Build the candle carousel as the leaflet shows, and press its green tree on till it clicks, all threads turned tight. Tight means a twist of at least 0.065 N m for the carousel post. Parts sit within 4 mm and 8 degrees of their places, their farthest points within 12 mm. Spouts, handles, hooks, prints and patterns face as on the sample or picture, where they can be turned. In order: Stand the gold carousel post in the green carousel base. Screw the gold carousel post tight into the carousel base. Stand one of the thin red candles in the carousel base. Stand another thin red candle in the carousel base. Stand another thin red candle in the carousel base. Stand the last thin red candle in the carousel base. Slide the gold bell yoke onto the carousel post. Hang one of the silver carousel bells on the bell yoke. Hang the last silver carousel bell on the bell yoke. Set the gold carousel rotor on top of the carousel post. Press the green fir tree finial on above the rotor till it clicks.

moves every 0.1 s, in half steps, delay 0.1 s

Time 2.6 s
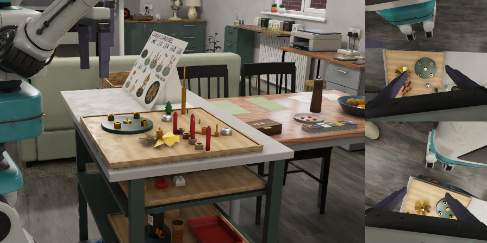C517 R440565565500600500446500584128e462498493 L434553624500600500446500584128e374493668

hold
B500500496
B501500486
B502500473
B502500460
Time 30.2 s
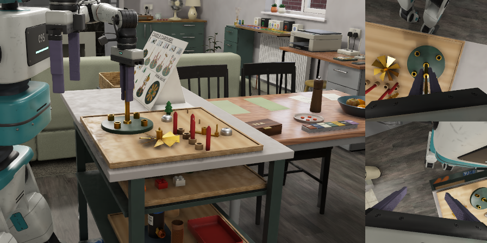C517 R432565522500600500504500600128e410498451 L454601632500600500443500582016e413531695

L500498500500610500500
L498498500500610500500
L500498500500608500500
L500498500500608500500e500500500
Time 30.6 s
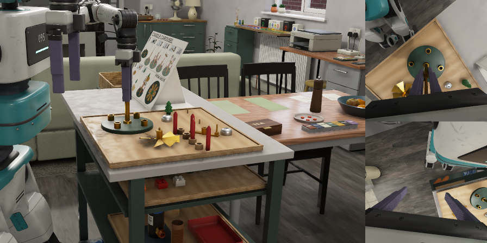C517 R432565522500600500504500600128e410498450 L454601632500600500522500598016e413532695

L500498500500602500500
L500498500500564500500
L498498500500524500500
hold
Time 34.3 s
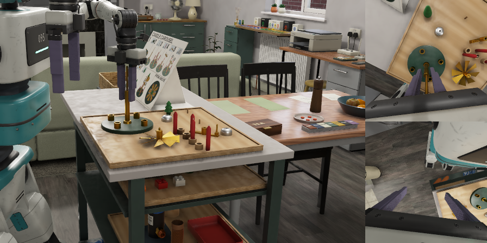C517 R432565522500600500504500600128e410498451 L454601632500600500591500459029e413527694

L500500500500398500500
L500500500500436500500e500492496
L500500500500478500500
L500498500500496500500
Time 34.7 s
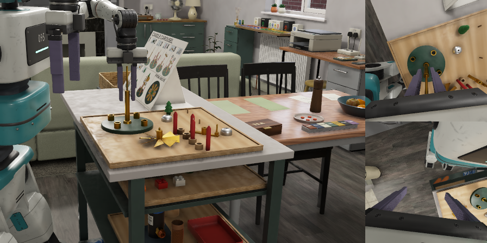C517 R432565522500600500504500600128e410498450 L454601632500600500597500525029e412526694

L500500500500500500471
hold
hold
hold
hold
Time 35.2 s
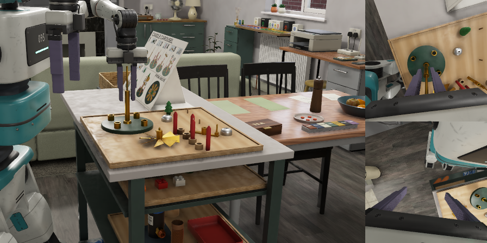C517 R432565522500600500504500600128e410498451 L454600632500600500596500527029e412526694

hold
L498500500500508500500
L498500500500544500500
L498500500500584500500
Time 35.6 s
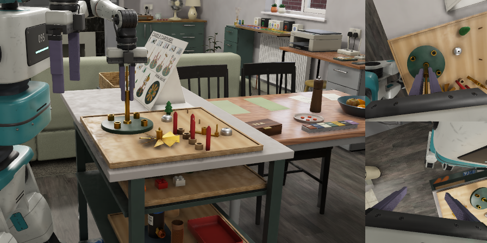C517 R432565522500600500504500600128e410498451 L454600632500600500597500525016e412526694

L498500500500604500500
L498500500500608500500e500502500
L498500500500608500500
L498500500500608500500
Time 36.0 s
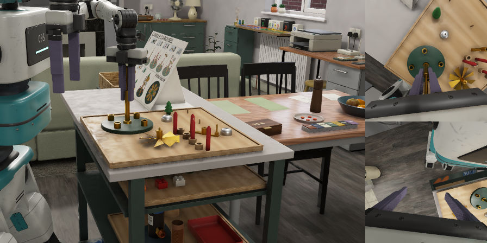C517 R432565522500600500504500600128e410498451 L454600632500600500590500456016e412527694

L498500500500608500500
L498500500500608500500e500498498
L498500500500608500500
L498500500502608500500
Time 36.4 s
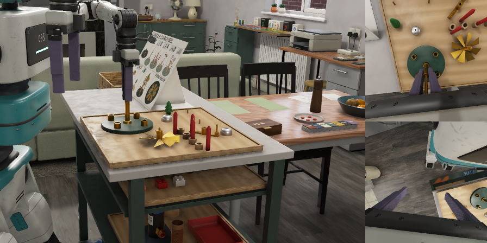C517 R432565522500600500504500600128e410498450 L454601632500600500530500405016e413528694

L498500500502608500500
L498500500500608500500
L500500500500608500500e500500500
L500500500502610502500
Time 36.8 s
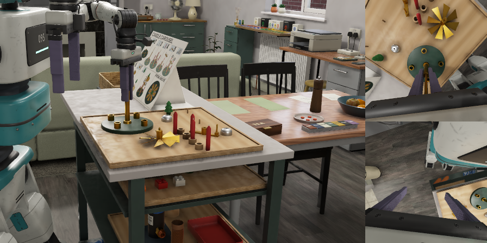C517 R432565522500600500504500600128e410498451 L454601632501600500453500412017e413530695

L500500498502610500500
L500500500500610500500
L500500498500610500500e500498500
L500500498500610500500
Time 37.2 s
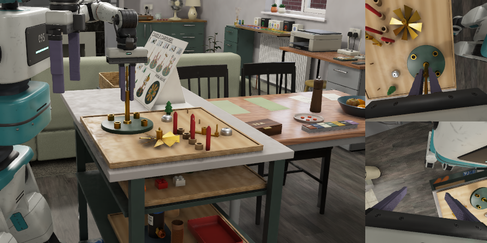C517 R432565522500600500504500600128e410498451 L454601632500600500404500473017e413531694

L498500498500610500500
L498500500500610500500
L498500500500610500500e500498498
L498500500500610500500
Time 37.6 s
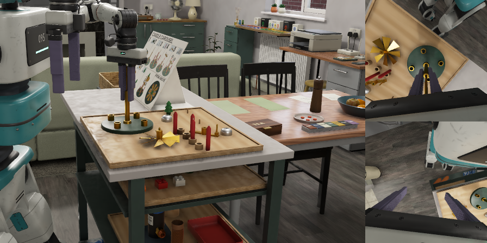C517 R432565522500600500504500600128e410498450 L454601632500600500414500551017e413531695

L498500500500610500500
L500500502500602500500
L500500502500566500500
hold
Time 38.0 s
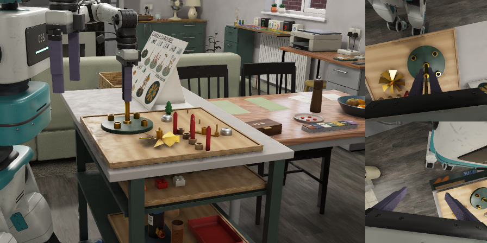C517 R432565522500600500504500600128e410498450 L454601632500600500475500597017e413532695

hold
hold
L500500500500502500511
hold
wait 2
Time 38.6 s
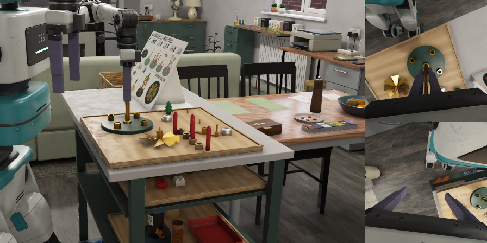C517 R432565522500600500504500600128e410498450 L454601632500600500485500599016e413532695

hold
hold
L502494500
L504484502
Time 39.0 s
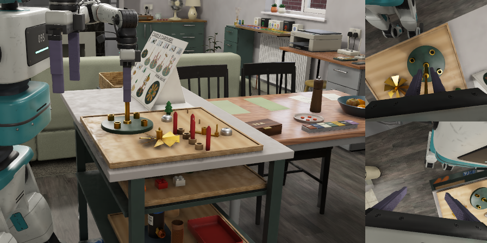C517 R432565522500600500504500600128e410498451 L454600632500600500486500599027e413532695

L520480504
L548482506
L574488504500498502500e542476473
L595494495e559470460
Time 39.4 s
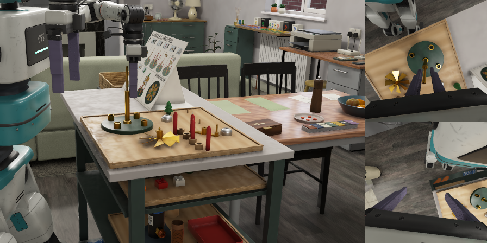C517 R432565522500600500504500600128e410498451 L461597633499600500486500599027e415530693

L604498480500498502500
L601502464500498504500
L592504449500498502500
L581506438500496502500
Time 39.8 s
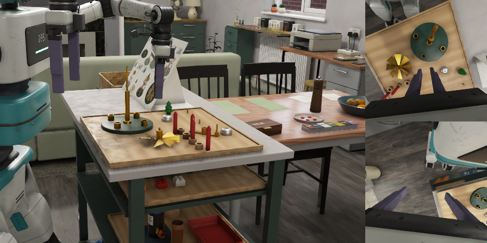C517 R432565522500600500504500600128e410498451 L483596627496600500484500599027e431525682

L565508441
L542510453
L522510470
L511508485
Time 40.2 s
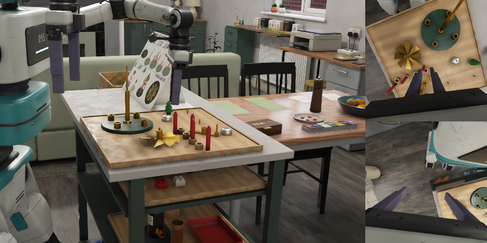C517 R432565522500600500504500600128e410498451 L495598616494600500482499598027e444525668

L505506492
hold
hold
hold
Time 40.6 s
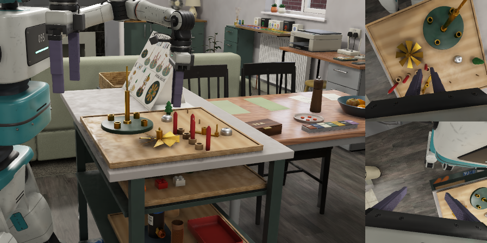C517 R432565522500600500504500600128e410498451 L496599614495600500482500598027e445526666

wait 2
L500516500
L500534500e502508500
L500546500e504510498
L500546500
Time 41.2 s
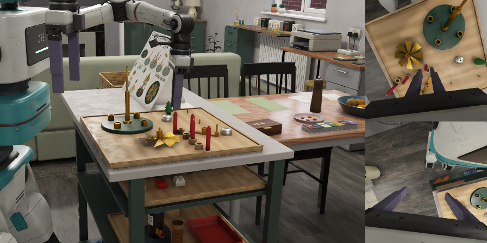C517 R432565522500600500504500600128e410498450 L496603614495600499482500598027e445527666

L498536500
L500524500498502500500
L500512500
L500504500500500500500
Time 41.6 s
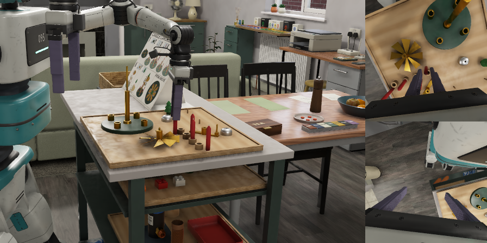C517 R432565522500600500504500600128e410498450 L496611614495600499483500599027e446529666

hold
L500498500500500500473
hold
hold
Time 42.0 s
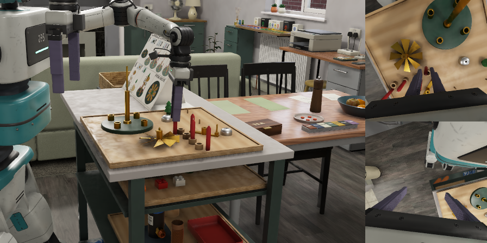C517 R432565522500600500504500600128e410498450 L496611614495600499483500599027e446530666

hold
hold
hold
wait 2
L500482500
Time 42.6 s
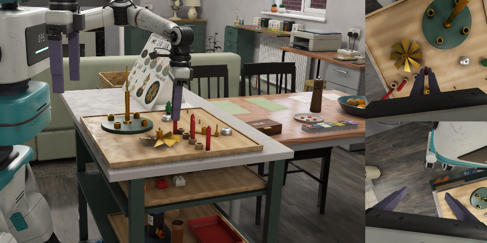C517 R432565522500600500504500600128e410498451 L496611614495600499483500599012e446530666

L500458500
L492434495
L483420493500498500500
L459418489
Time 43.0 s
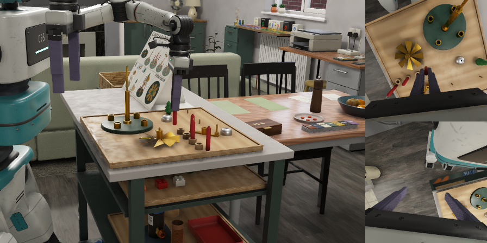C517 R432565522500600500504500600128e410498451 L495600613495600499483500599012e445526667

L433424485500498502500e471460518
L413438487500496502500e462464527
L400454496500496502500e457476537
L395472510500496502500e450490546
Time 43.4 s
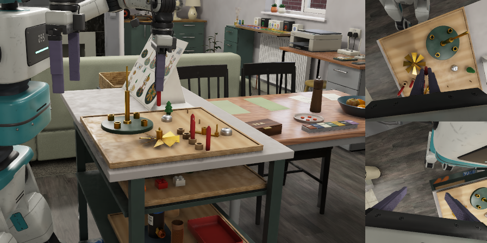C517 R432565522500600500504500600128e410498451 L479585611496600499481500598012e439518671

L394486522e444500552
L397500538500496502500e437514557
L404512551e429528563
L413526563500496504500
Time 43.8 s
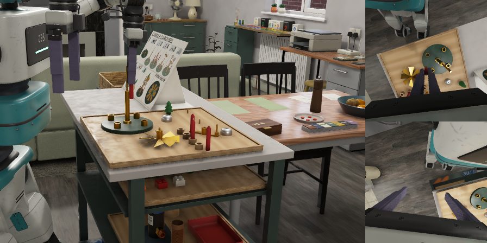C517 R432564522500600500504500600128e410498450 L457582617497600499478501598012e426518683

L424538572500496504500
L440550574
L455558569502498502500
L470552548
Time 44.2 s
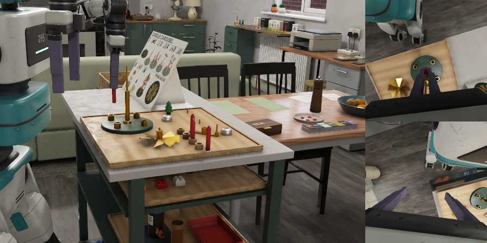C517 R432565522500600500504500600128e410499450 L442591633496600498476501597012e408531697

L486540527
L495526512
L500516504
L500508500
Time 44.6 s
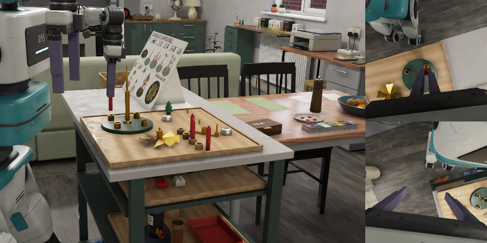C517 R432565522500600500504500600128e410499450 L439599638495600499475500597012e399539700

hold
hold
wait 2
L500508500
L500518500
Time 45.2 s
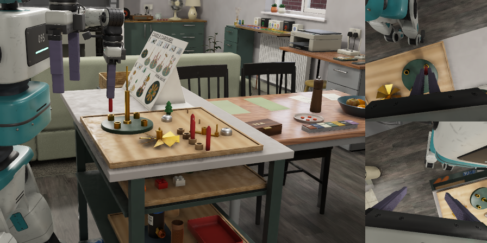C517 R432565522500600500504500600128e410499451 L439600638495600499475500597012e399539700

L500524500
L500528500
L500530502
L500532500
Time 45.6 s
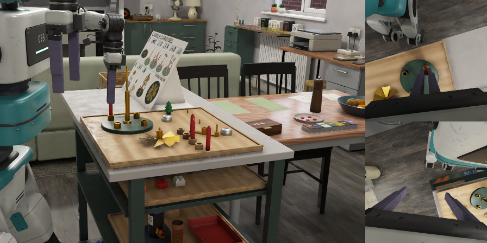C517 R432565522500600500504500600128e410499451 L439605638495600499475500597012e399540700

L500530500
L498526500
L498526500500500500500
hold
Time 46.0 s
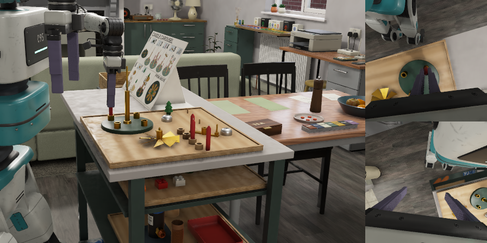C517 R431565522500600500504500600128e410498451 L439608638495600499475500597012e399541700

hold
hold
L500516502
L500506500500500500512
L500504500
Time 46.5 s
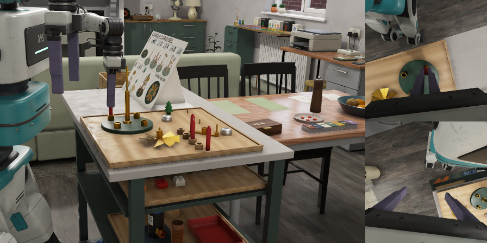C517 R432565522500600500504500600128e410499450 L439608638495600499476500597012e399541700

hold
hold
L500496500
L500482500
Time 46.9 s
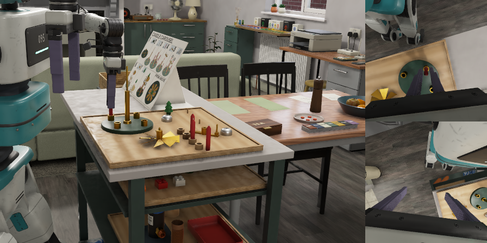C517 R432564522500600500504500600128e410499451 L439608638495600499476499597024e399541700

L500462500
L502436498500496500500
L507418492500494500500e515466493
L516416477500488500500
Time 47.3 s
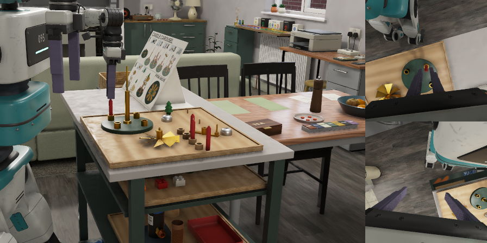C517 R432564522500600500504500600128e410499451 L439598638496600499474500596024e400539700

L527424462500478500500
L540442445500472500500
L555460434500468500500
L567478433500464500500
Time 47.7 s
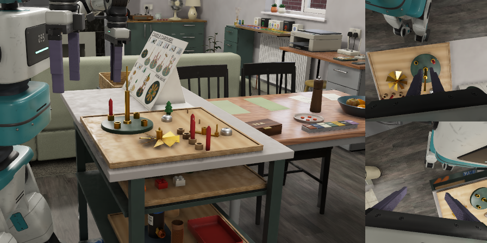C517 R432565522500600500504500600128e410498451 L446583628496600499458500591024e410527695

L575492438500464498500e568452445
L581502444500466498500e562462445
L586510450500466496500e558474444
L589518459500464496500e554486448
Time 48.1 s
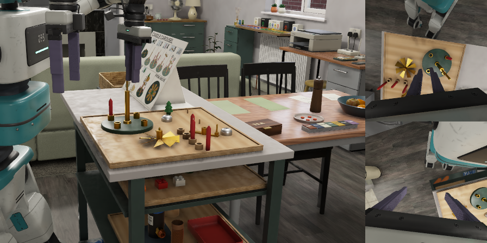C517 R432565522500600500504500600128e410498451 L463581615497600499435499576024e426516682

L591522467500464496500e552496450
L594526477500464496500e548502452
L595530485500466498500e544508453
L597532493500466498500e542514453
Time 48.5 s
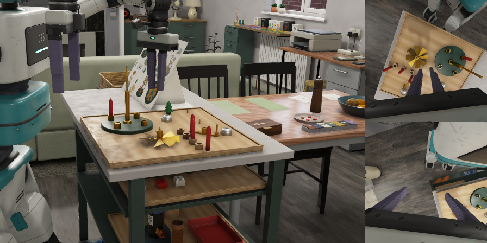C517 R432565522500600500504500600128e410498451 L483586607498600499417499556024e438515670

L596536499500468496500e540518455
L592538507500474496500
L581540514500482498500
L559536517502490498500
